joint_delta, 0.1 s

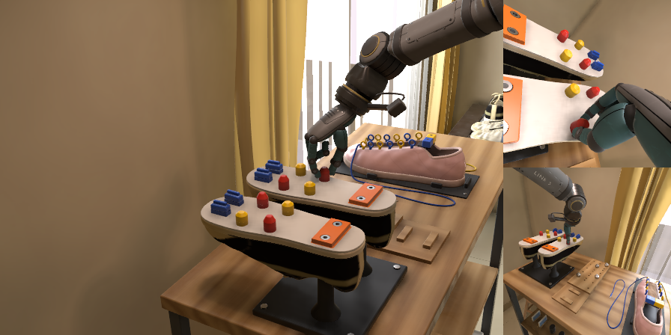R joints -7 24 -19 96 52 50 -86, 541 21 175, 1 0 -100, 70 71 1, 4, tips 13 29 103, 13 53 105, 6 38 53. Torso joints 582. Base. Camera 142 851 612, 50 -76 -42, -85 -53 -6

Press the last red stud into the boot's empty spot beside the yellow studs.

R505516507509512487482496t506538476i510459472m500500500 T499 B500500500
